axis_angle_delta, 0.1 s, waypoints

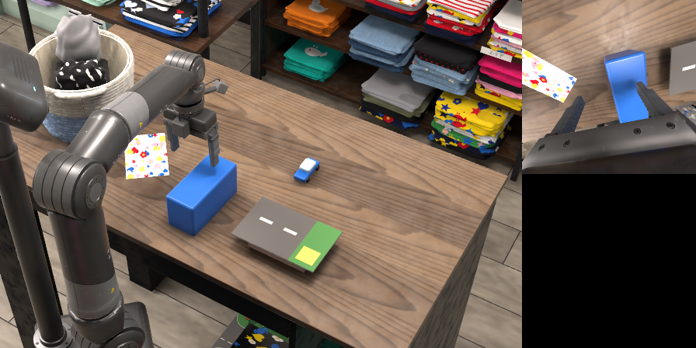R 294 318 125, 4 -4 -100, 70 -71 6, 96. Camera 96 -1076 1430, 17 69 -70, 97 -23 1

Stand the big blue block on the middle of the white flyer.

position: 0.5 -4.7 0.9; rotation: 0.62 0.75 0.22 3.2; gripper: 10.2
